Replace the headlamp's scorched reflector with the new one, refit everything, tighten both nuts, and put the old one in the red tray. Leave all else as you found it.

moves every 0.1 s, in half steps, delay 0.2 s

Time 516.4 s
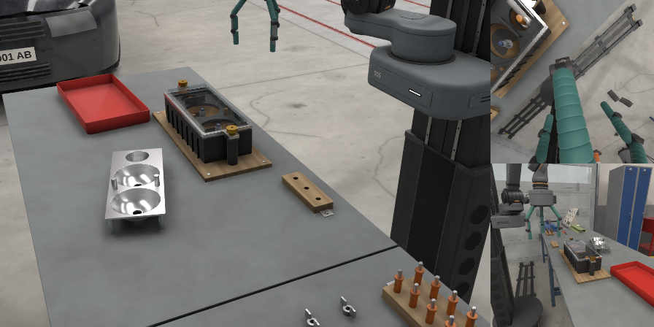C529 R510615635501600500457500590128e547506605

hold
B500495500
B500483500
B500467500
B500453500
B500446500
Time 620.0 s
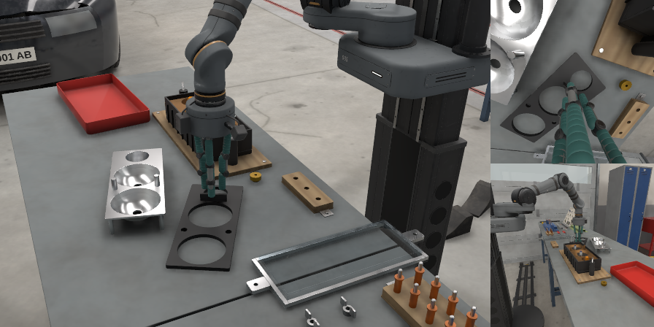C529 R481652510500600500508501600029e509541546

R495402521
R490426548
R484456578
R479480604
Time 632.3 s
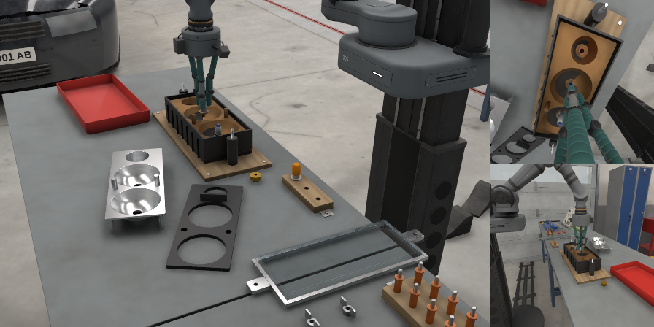C529 R470641595499600500508500600014e509523605

R550458441
R566482420
R573496409
R574500402
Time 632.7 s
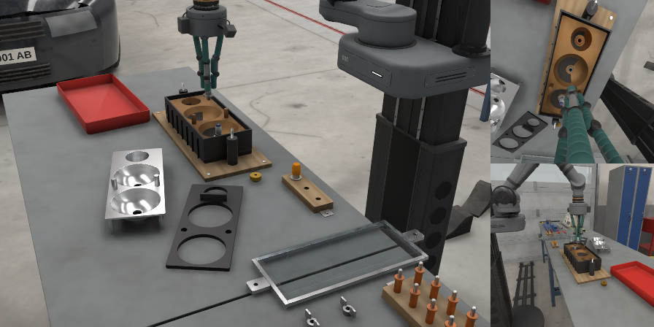C529 R477627586499600500508500600014e520513600

R574500402
R572500401
R569500398e525502448
R569500398e527504447
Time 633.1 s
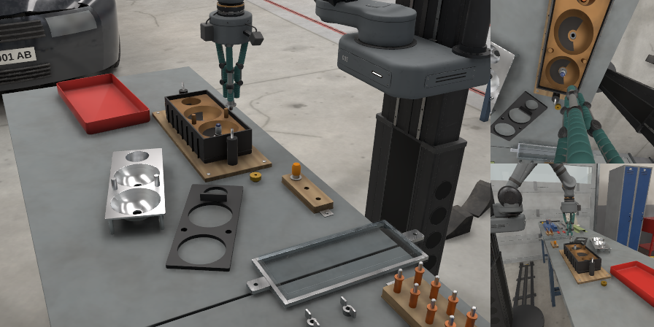C529 R493626565499600501508499600014e527510588

R572500401e527508445
R575500404e527504445
R580500406
R584502411
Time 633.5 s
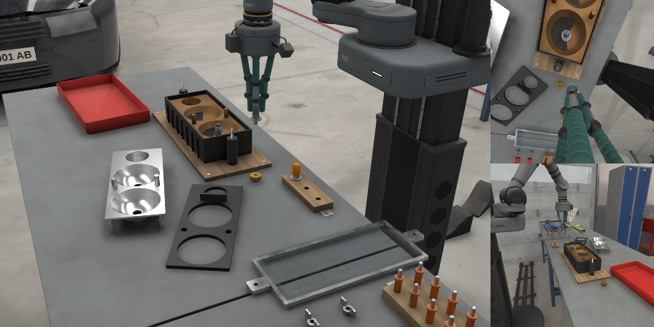C529 R509626543499600501508499600014e533512576

R586504417
R577520431
R561542445
R535572468497500497500
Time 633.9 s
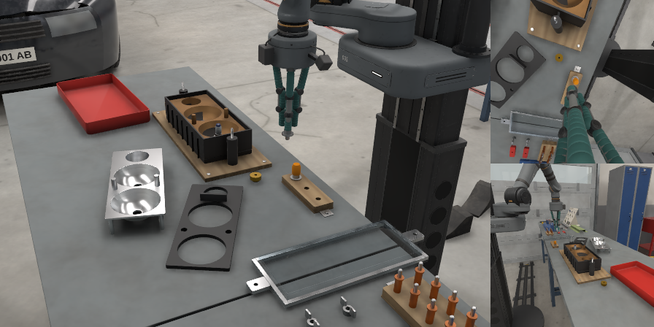C529 R524627526499600501508499600014e538513566

R513592484
R501586497
R498568501
R498546501
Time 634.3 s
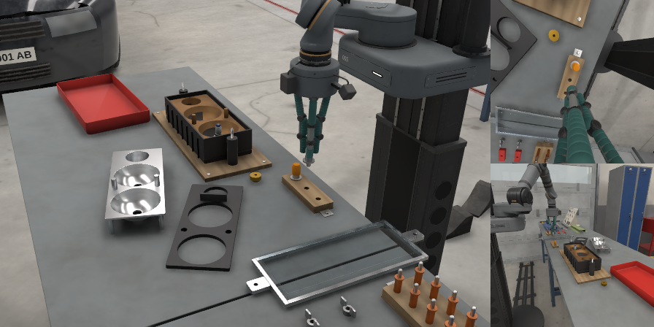C529 R533644518500600501508499600014e540524551

R498532501
R498524501
R498522501
R500514500
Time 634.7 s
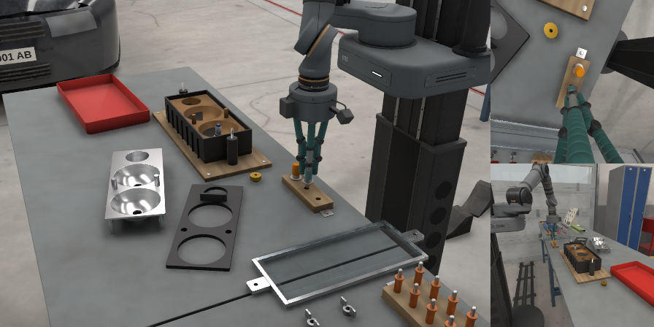C529 R533653518500600500508500600014e539529548

hold
hold
hold
R498500501500500500511
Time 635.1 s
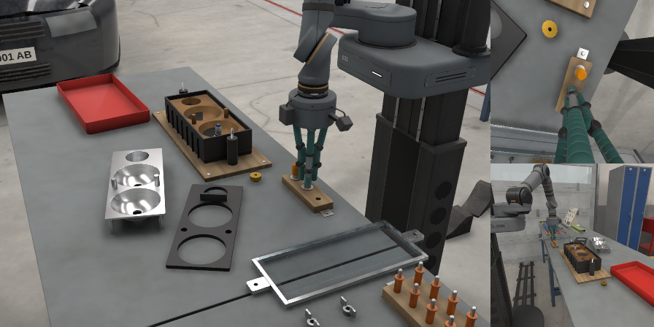C529 R533655518500600500508500600014e539530547

hold
R500500500
hold
hold
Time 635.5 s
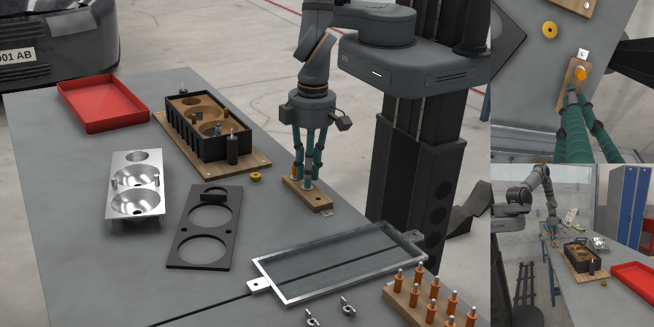C529 R533656518500600500508500600025e539530547

hold
R500476500
R500450500e506470528
R501428502
R498416505
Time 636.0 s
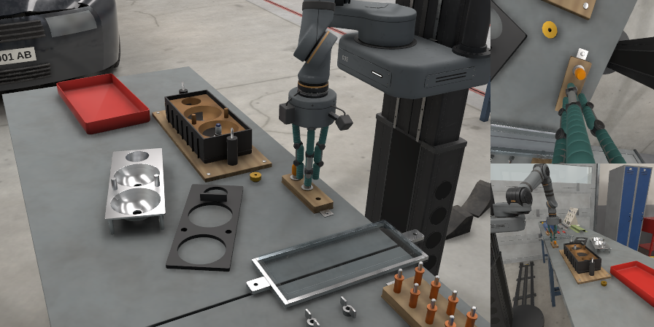C529 R533652518500600500508500600025e540527550

R485418516
R467430532
R444454555
R425480575
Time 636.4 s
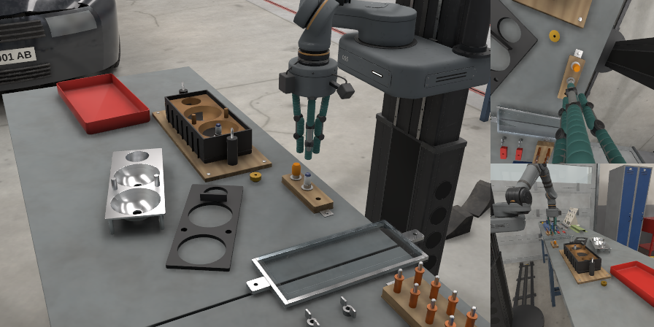C529 R532637519500600499508501600025e540518558

R416496584
R414500585
R414500585
R412500586
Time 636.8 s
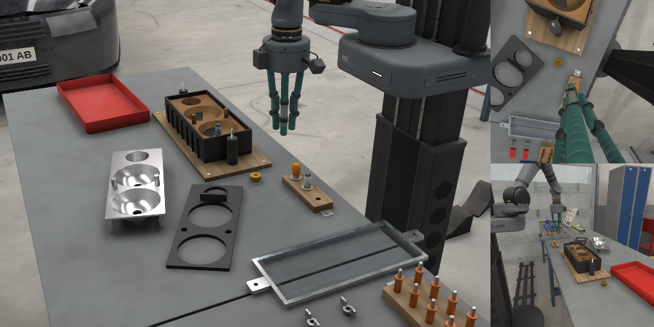C529 R515630536501600499508501600025e532513573

R412500586
R414502585
R419508581e464516546
R425518575503500503500
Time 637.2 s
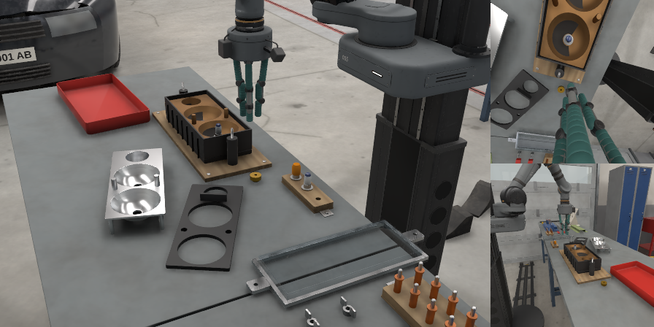C529 R499630553501600499508501600025e526513582

R446540554
R465558532
R481560513
R495552504
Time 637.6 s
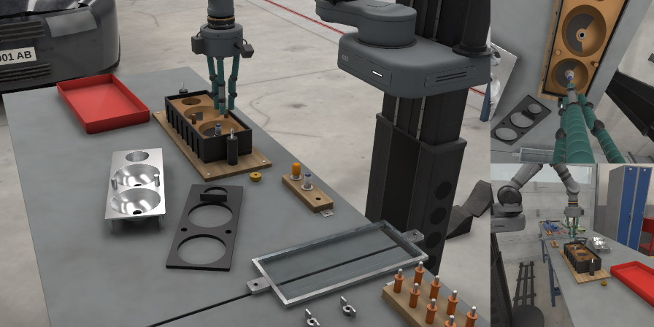C529 R484635568501600500508500600025e517518589

R502542499
R502534499499500503475
R500518500
R500506500500500500500
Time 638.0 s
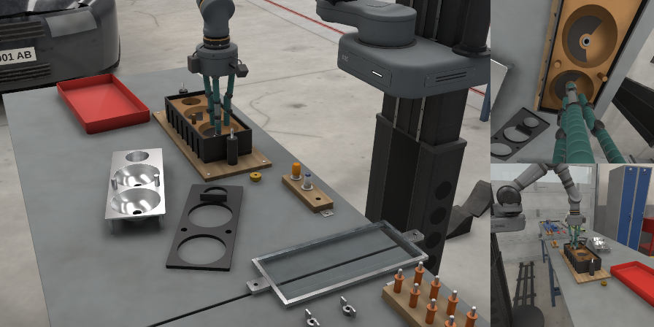C529 R482648570500600500508500600025e510526587

hold
hold
hold
hold
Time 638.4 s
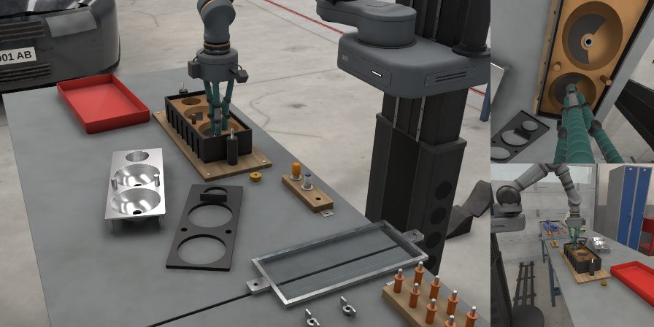C529 R481649570500600500508500600016e510526587

hold
hold
hold
R504486499
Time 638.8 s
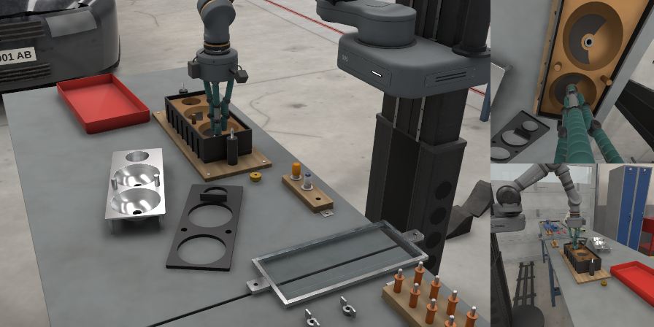C529 R481649570499600500508500600014e510526587

R504472499
R504456499
R504448499
R504430494
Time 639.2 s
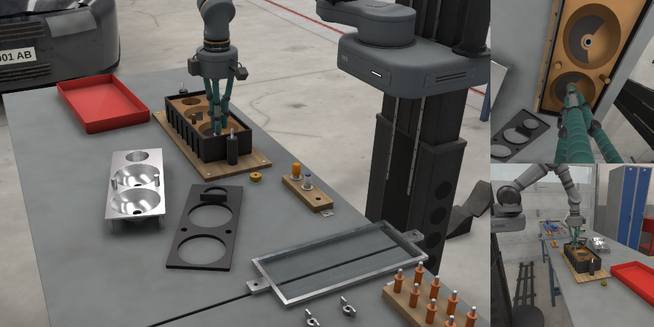C529 R482645570500600500508500600014e512523588

R508418486
R525434465
R544460441
R559484418e532492460
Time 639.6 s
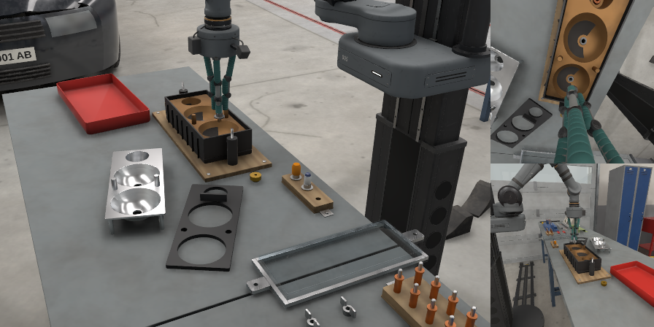C529 R482632569499600500508500600014e518516590

R566496403e531498450
R571500399e525504442
R572500396
R571500399
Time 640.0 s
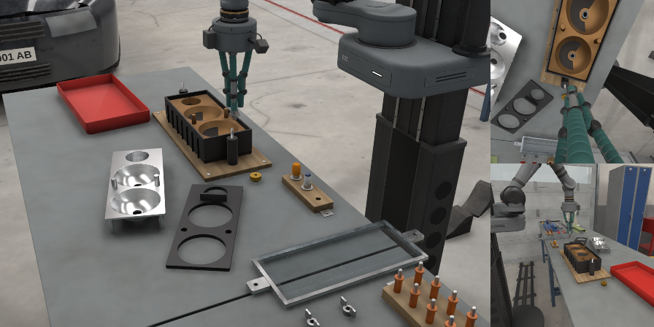C529 R494627553499600501508499600014e525513583

R574500400
R580500404
R587500412
R592500421497500499500
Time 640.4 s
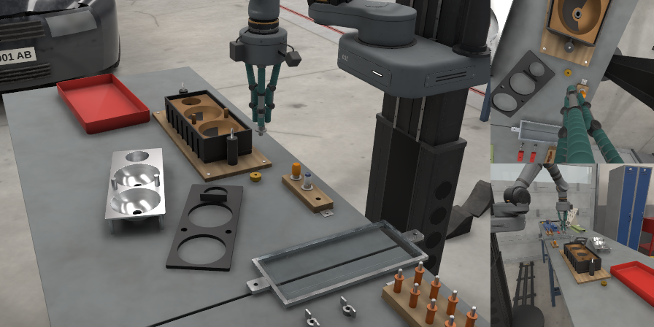C529 R511627528499600501508499600014e533514565

R596504430
R584518445
R566540459499500498500
R540572475
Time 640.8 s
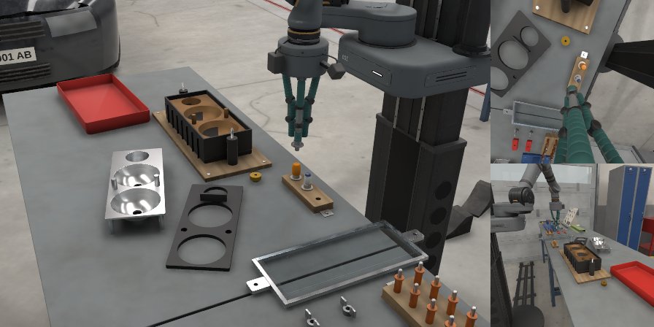C529 R531627511499600500508500600014e541516554

R515594488e504558460
R503586497e499554468
R499566503e496540478
R497546503
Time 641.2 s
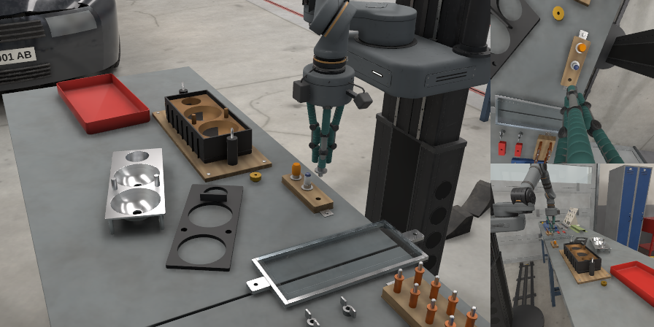C529 R539641507500600501508499600014e543524546

R498534501
R497526499
R498522501
R500514500
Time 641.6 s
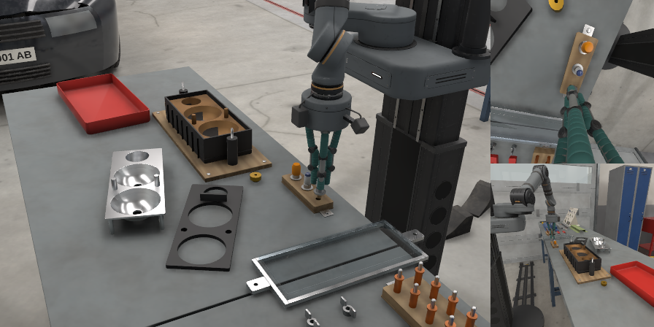C529 R539652507500600500508500600014e543531541

R500504500
hold
hold
R500500500500500500511
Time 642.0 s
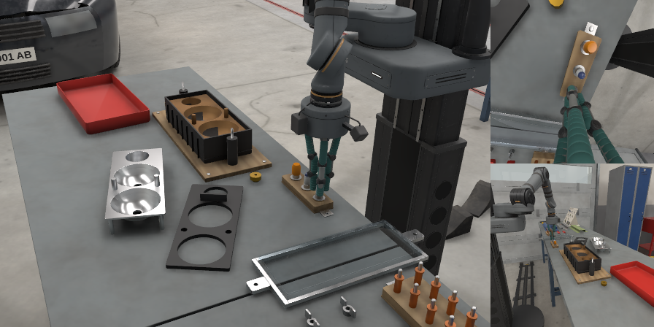C529 R539656507500600500508500600014e542533540

hold
hold
hold
hold
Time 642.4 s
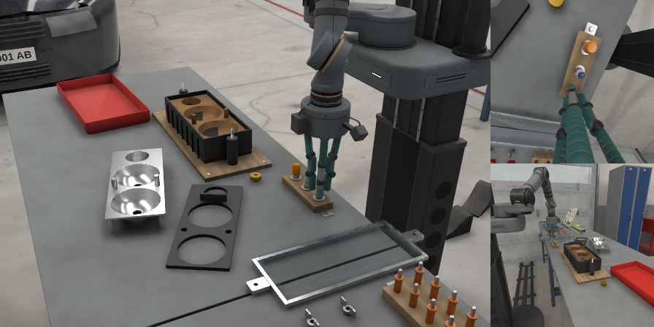C529 R539656507500600500508500600025e542533540

hold
R500476500
R500448500500498500500
R499424503500490500500
R496412506500480500497
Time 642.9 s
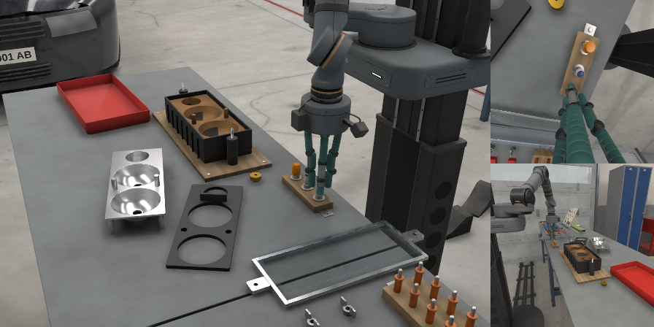C529 R539650507500600500507500600025e543529542

R478416515502472499500
R455430529502470499500
R429460550502470499500
R409484566501470502500
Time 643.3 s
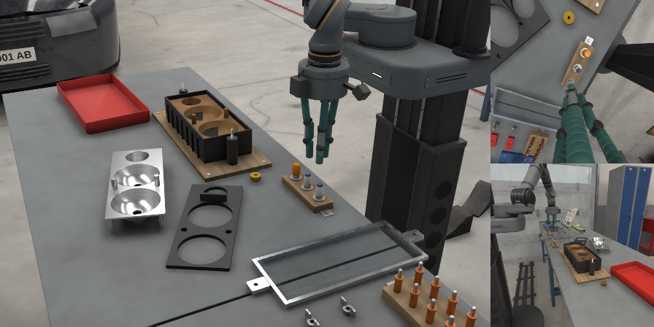C529 R535634509500600499492501600022e542520550

R403498579501470502500
R406500586500468500500
R415500593502468499500
R422500600503470501500
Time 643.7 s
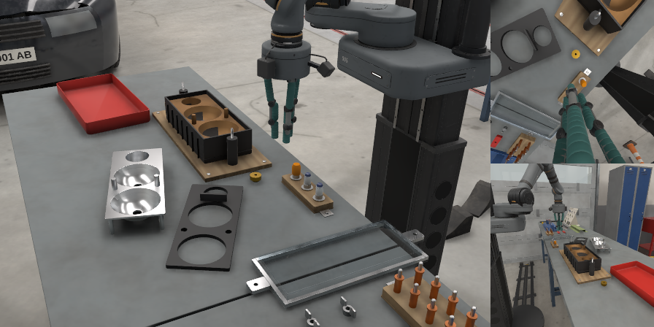C529 R514631526500600499467501594022e532515565

R432500604501470502500
R438500608501470502500
R444500613501470502500
R451500616503470501500
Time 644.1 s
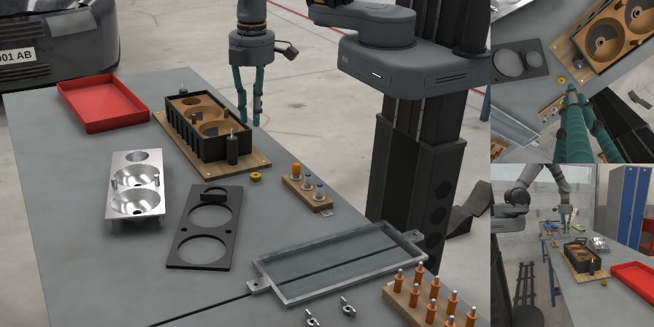C529 R499630549501600499446501584022e525513579

R457500619503470501500
R462500616501470502500
R470504607501472502500
R476510590503474501500
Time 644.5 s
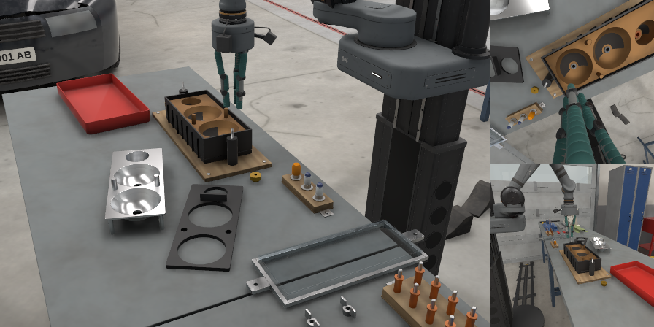C529 R490630574500600499429501570022e523512594

R484522555503478501500e490516529
R492530524503482501500
R499520509
R498506501
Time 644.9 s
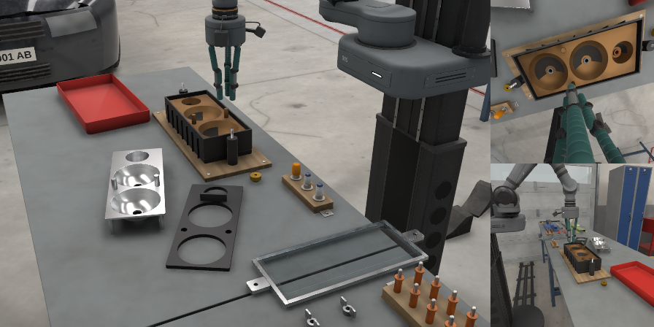C529 R486635588500600499418501558022e520515602

hold
hold
hold
hold
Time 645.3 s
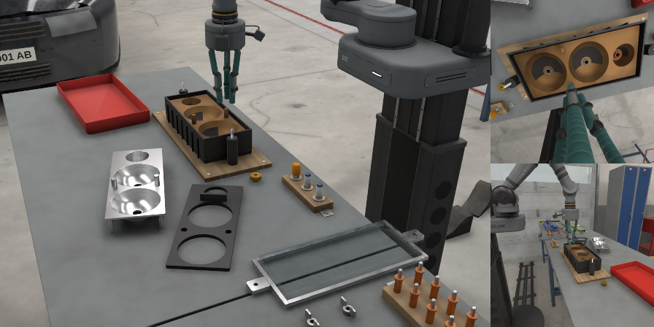C529 R486635588500600500418500557022e519515601

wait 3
R501518502
R501534502
R501538502
R500532500
